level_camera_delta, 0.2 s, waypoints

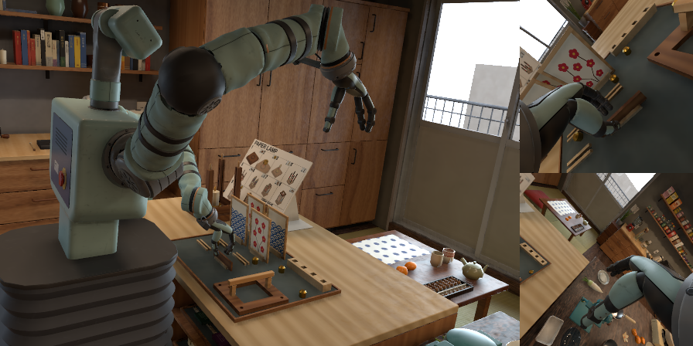R 183 139 895, 0 100 0, 85 0 53, 81, tips 13 -10 103, 18 89 104, 3 89 105. L -64 620 1301, 0 100 -1, -85 -1 -53, 21, tips 13 -22 104, 18 -56 105, 4 -56 105. Base. Camera 664, 2 27 96, 100 -8 0

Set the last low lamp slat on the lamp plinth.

R500500500500500500500t500500500 L500509500501500499500t500500500i500501500 B500500500
